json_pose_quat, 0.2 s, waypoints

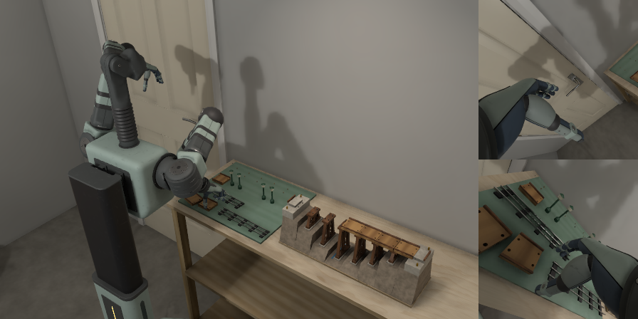R 376 -49 905, 1 0 -100, 97 -26 0, 72, tips 13 -3 105, 20 81 106, 5 82 105, -8 34 55. L 482 328 1309, 0 0 -100, -100 0 0, 81, tips 13 10 103, 18 -89 104, 3 -89 105, -11 -90 102. Base. Camera -813 -1150 2092, 67 53 -52, 60 -80 -6
{"right": {"position": [0.376, -0.049, 0.905], "rotation": [0.000, 0.794, 0.607, 0.003], "gripper": 0.072, "thumb": [0.013, -0.003, 0.105], "index": [0.020, 0.081, 0.106], "middle": [0.005, 0.082, 0.105], "ring": [-0.008, 0.034, 0.055]}, "left": {"position": [0.482, 0.328, 1.309], "rotation": [0.001, 0.707, -0.707, 0.000], "gripper": 0.081, "thumb": [0.013, 0.010, 0.103], "index": [0.018, -0.089, 0.104], "middle": [0.003, -0.089, 0.105], "ring": [-0.011, -0.090, 0.102]}, "base": [0.000, 0.000, 0.000]}

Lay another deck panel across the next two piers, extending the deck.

{"right": {"thumb": [0.013, -0.004, 0.104], "ring": [-0.008, 0.034, 0.056]}, "left": {"position": [0.482, 0.329, 1.308]}, "base": [0.002, 0.048, 0.001]}
